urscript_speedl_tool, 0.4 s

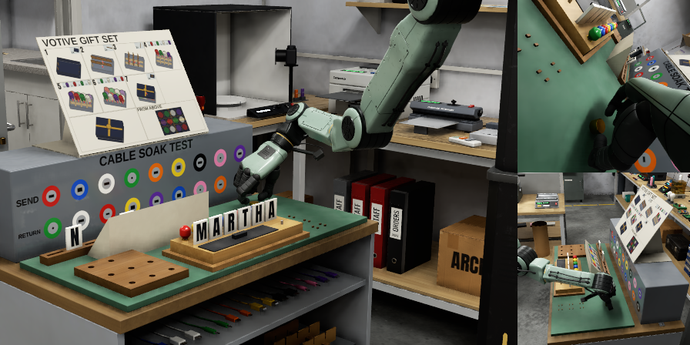R -13 595 2120, -29 94 19, -66 -5 -75, 24, tips 22 26 128, 23 86 131, 8 52 89, -14 48 80. Base. Camera 627, 0 24 97, 100 -1 0

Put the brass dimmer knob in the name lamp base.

speedl(in_tool([0.013, -0.001, 0.030, 0.00, 0.00, 0.00]), a=5)
rq_move(202)
set_thumb([0.000, 0.000, 0.000])
set_index([0.000, 0.000, 0.000])
set_middle([0.000, 0.000, 0.000])
set_ring([0.000, 0.000, 0.000])
set_base([0.000, 0.000, 0.000])
